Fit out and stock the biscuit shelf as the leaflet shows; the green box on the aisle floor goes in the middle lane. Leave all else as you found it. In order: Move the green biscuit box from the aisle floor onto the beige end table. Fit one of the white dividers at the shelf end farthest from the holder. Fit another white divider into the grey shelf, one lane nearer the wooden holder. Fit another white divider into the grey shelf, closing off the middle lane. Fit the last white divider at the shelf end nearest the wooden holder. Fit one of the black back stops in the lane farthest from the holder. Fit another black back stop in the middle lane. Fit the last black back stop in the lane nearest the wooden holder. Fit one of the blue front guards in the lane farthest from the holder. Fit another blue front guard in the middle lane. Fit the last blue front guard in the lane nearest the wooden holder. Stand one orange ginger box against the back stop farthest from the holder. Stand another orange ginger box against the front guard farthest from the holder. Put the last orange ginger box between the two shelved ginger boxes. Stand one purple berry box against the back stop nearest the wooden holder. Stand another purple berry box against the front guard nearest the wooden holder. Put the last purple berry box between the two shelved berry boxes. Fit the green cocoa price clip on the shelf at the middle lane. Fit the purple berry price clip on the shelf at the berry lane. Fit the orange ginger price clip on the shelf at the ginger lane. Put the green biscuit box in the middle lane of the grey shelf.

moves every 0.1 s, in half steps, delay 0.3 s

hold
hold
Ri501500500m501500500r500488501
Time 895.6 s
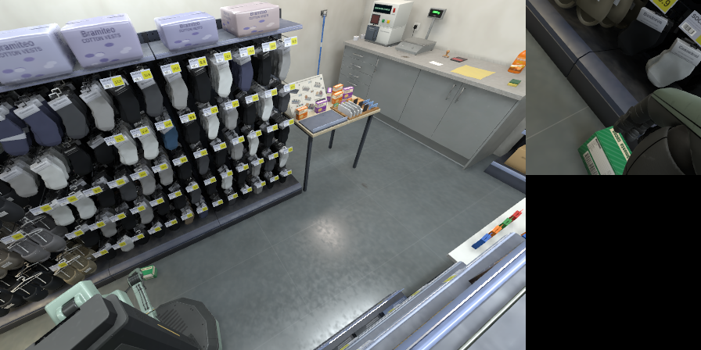C545 R238920393500600500426500568115t519487648i527625649m505626650r484626645e309887308

Ri502500500m502500500r500451492
Ri503500500m502500500r502429465
Rm502500500r503439437
Rr503470444
Rr501494468
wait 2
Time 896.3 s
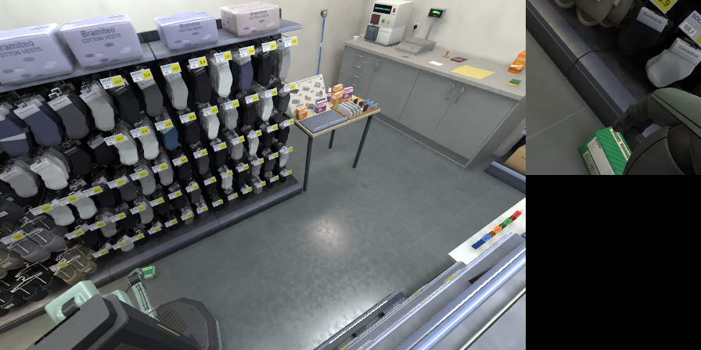C545 R238920393500600500426500568115t519487648i530625649m507626650r485554612e309887308

R498498504500496500500
R495496510500490500500
R488508526500478500500
R479530546500462500500
R473542559500450500500
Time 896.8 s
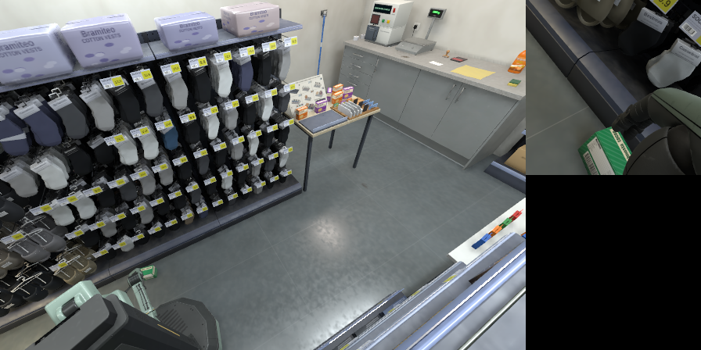C545 R238920394500600500426500567115t519487647i530625649m508626650r486549580e309887308

R472546562500448500500
R474544558501452502500
R476540552501456502500
R478538548500458500500
R479536543500460500500
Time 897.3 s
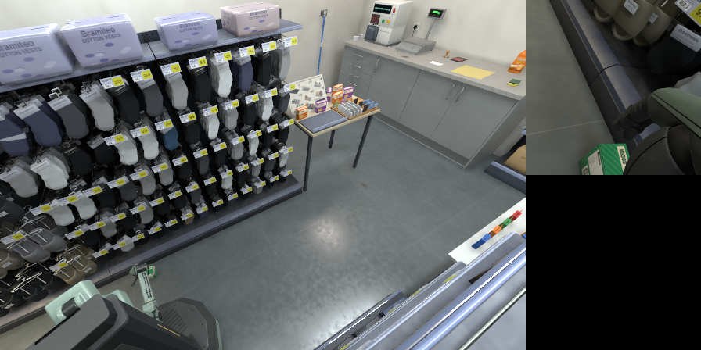C545 R232928406501600500407501536115t519487647i530625649m508626650r486548580e301885325

R480532540501464502500
R482528539501468502500
R484526535500472500500
R487522529500476500500
R491514520500482500500
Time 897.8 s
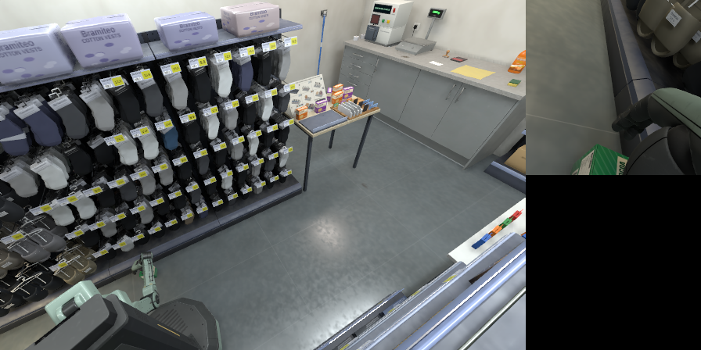C545 R226939419500600500400500497115t519487647i530625649m508626650r486548580e291877347

hold
hold
hold
R500502500
R500504500
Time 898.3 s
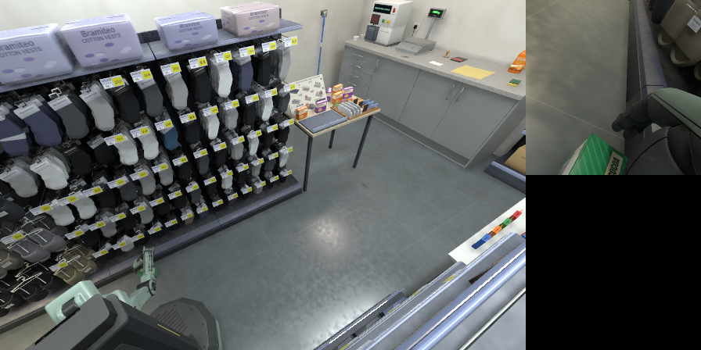C545 R223943426500600499403500477115t519487647i530625649m508626650r486548580e285868361

R498528501501500502500
R495556503t500501501i500496501m500499500
R497552502t500505501i500493501m500495500
R498530501t500508501i500490500m500492500
Rt500511501i500496500m500490500
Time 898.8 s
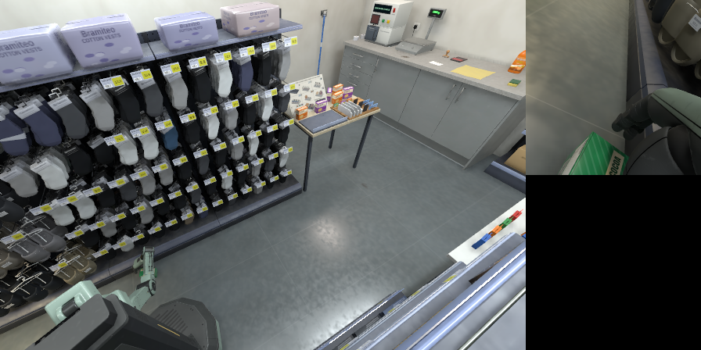C545 R222946426500600500403500478115t519487647i530625649m508626650r486548580e285867362

R500504500t500499500i500501500m500495500
Rt500499501m500499500
Rt500504503i500494501m500498500r500500499
Rt500510503i500491501m500495500r500500496
Rt500514503i500490501m500493500
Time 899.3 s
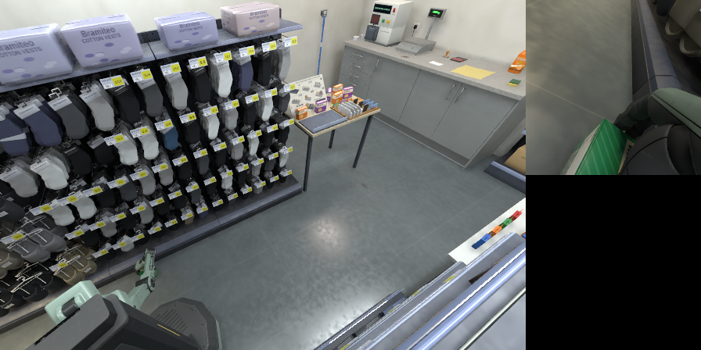C545 R222954426500600500403500478109t520490647i530619650m508618650r486548580e283864365

Rt500513503r500500496
R500496500t500514503i500492501m500493501r500500497
R498494501m500493500r500500497
R498490501r500500497
R500484500i499491501r500501497
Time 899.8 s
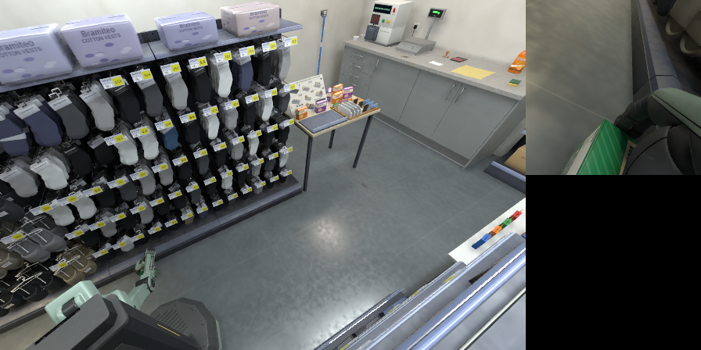C545 R222954426500600500403500478103t519493649i531615650m508615650r486549576e283864365

R500478500
R500470500t501512502m500494500r500501497
R503466489500508500500
R505466478500516500500r500501497
R508466471500518500500
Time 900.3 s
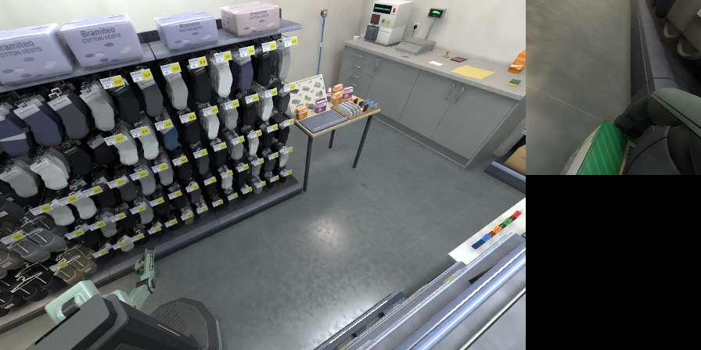C545 R222951426500600500403500478102t519494649i531614650m508615650r486549572e284866364

R508466471500518500500
R509462469500520500500m500494500r500501499
R510454463500524500500
R512450458499526498500
R511450456499528498500
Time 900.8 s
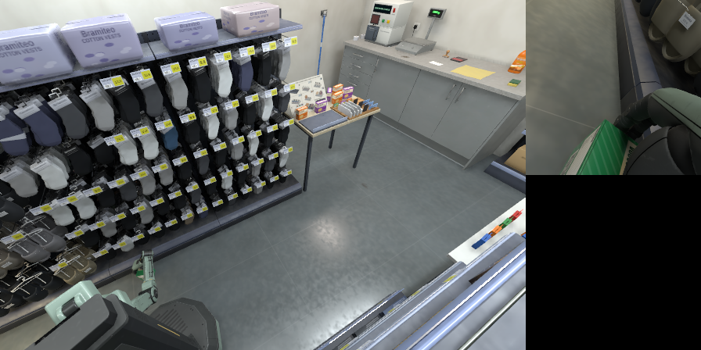C545 R223942420500600501400500490099t520496650i530614650m508614650r486551568e290875351

R511446453498530501500
R514440449498532501500
R514434447500534500500
R517430443499538498500
R518426437499540498500
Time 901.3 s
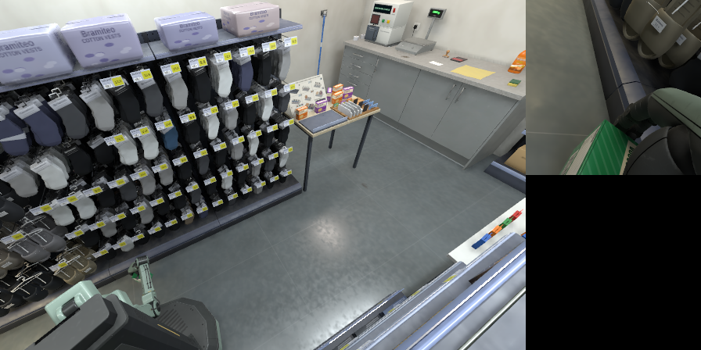C545 R227928409500600501401500516099t520495650i530614650m508614650r486551568e297883333

R518420433500544500500
R519412428500548500500
R521412426497548499500t499510502
R518416430497544499500
R513436445499534498500
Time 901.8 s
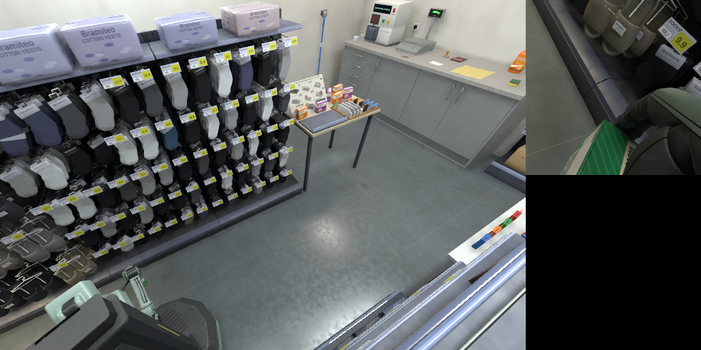C545 R232908392500600501414499552099t520495650i530614650m508614650r486551568e304887315

R509458464499522498500
R504478484497512499500
R500492496
R500500500499500498500
R500500500
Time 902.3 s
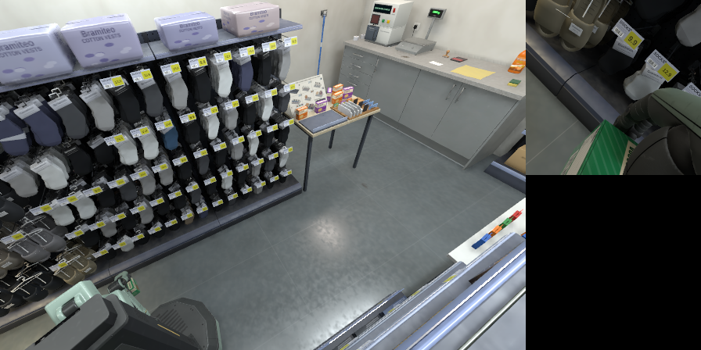C545 R236889376500600501439499579100t519494649i530614650m508614650r486551568e307887309

hold
R498496501
R498490501e498492501
R500482500t501511502e500482500
R500476500e502474499
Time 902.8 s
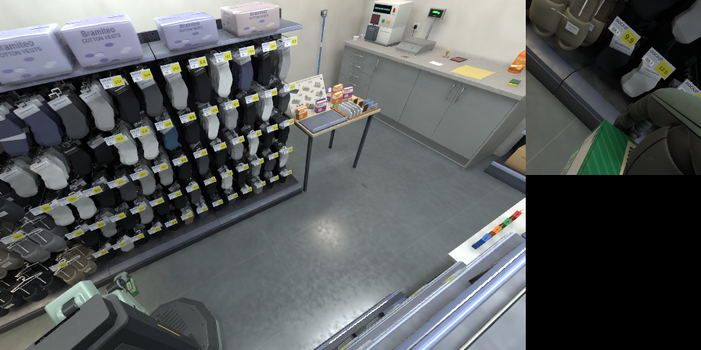C545 R236888375500600500440500580100t519494649i530614650m508614650r486551568e306887310

R500470500e500468500
R500462500e500462500
R500456500e498458501
R500450500e494458506
R500448500e492460507
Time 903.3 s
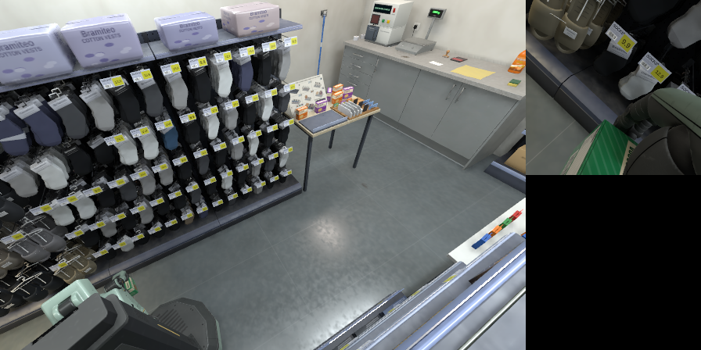C545 R236883375500600500440500580100t520495650i530614650m508614650r486551568e306882310

R500454500e497460502
R500458500e498458501
R500458500e500458500
R500458500e500458500
R500460500e502460499
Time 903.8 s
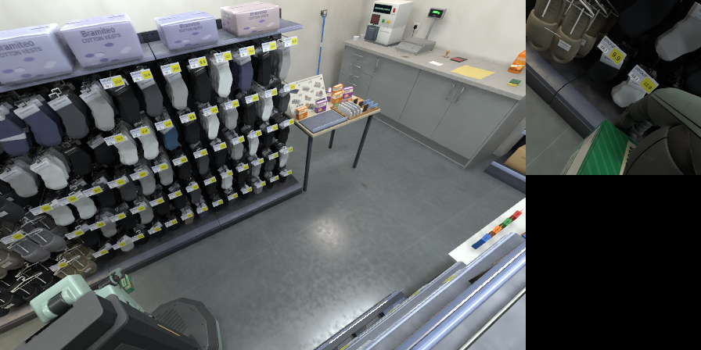C545 R236870375500600501440500580100t520495650i530614650m508614650r486551568e305870311

R500460500e500460500
R500460500e500460500
R500458500e498460501
R500458500e500460500
R500460500e502458499
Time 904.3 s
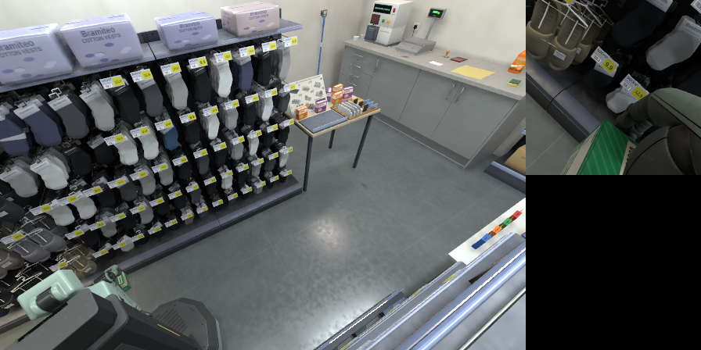C545 R236858376500600500440500580100t520495650i530614650m508614650r486551568e305859311

R500458500e500458500
R502458499e500460500
R500460500e500460500
R500462500e502460499
R500458500e498460501
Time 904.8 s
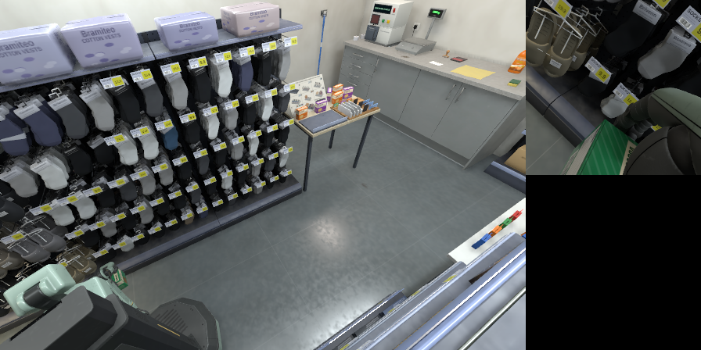C545 R236847376500600500440500580100t520495650i530614650m508614650r486551568e305848311

R500458500e498460501
R500458500e498460501
R500460500e500460500
R500460500e500460500
R500460500t500509502e500460500
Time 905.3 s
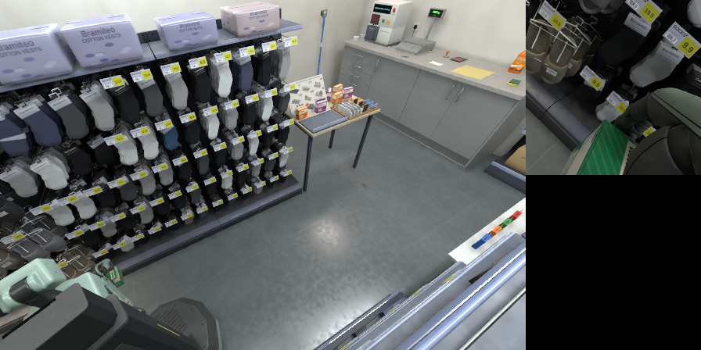C545 R236836376500600500440500580100t520495650i530614650m508614650r486551568e305837311

R500458500e500460500
R500460500e500460500
R500462500e502460499
R500460500e500460500
R500458500e500460500
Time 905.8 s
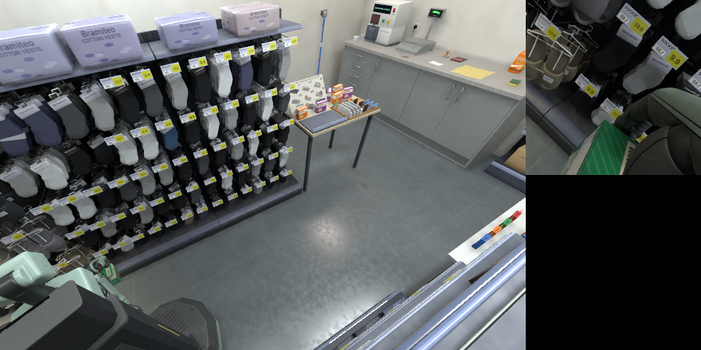C545 R236825376500600500440500580101t519493649i530614650m508614650r486551568e305826311

R500458500e500460500
R502458499e500460500
R502460499e500460500
R500468500e504460495
R500476500e508464493
